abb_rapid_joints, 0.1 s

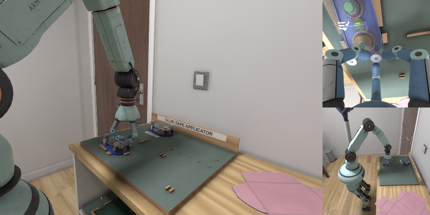R joints -16 29 118 -4 29 61, 405 120 62, 0 -1 -100, 76 -65 0, 25, tips 0 -20 132, 18 10 132, -18 10 132. Torso joints 303. Base. Camera 15 -418 357, 72 66 -23, 68 -73 4
MoveAbsJ [-16.3,28.5,117.7,-4.5,28.5,60.6], vmax, fine, tool0;
g_MoveTo 24.7;
Set_thumb [0.0,-20.0,132.1];
Set_index [17.8,10.3,132.1];
Set_middle [-17.8,10.0,132.4];
Set_torso [303.3];
Set_base [0.0,0.0,0.0];

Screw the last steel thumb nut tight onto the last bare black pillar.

MoveAbsJ [-16.3,28.6,117.5,-4.6,28.9,34.6], vmax, fine, tool0;
g_MoveTo 24.5;
Set_thumb [0.0,-19.5,132.0];
Set_index [17.6,9.9,132.0];
Set_middle [-17.6,10.1,132.3];
Set_base [0.2,0.0,0.0];
